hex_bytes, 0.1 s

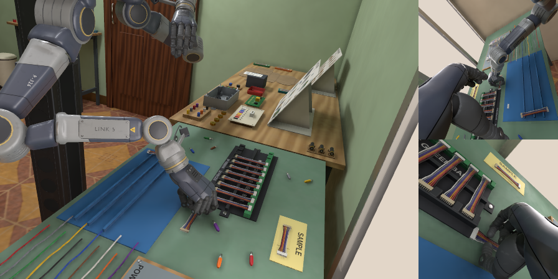R 30 495 587, 2 100 0, 94 -2 -35, 2, tips 17 34 106, 18 58 108, 6 44 64, -10 42 57, -21 41 51. L -82 172 934, 1 97 -26, -5 26 97, 96, tips 15 12 123, 21 -106 124, 4 -106 125, -13 -107 122, -28 -104 102. Base. Camera 490, 5 44 90, 99 -12 0

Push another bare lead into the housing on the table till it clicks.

80D8027FF800800800FFF800800800800800800800800800800800800800800800800800800800800800000800800800800800800800800800800800800800800800800800800
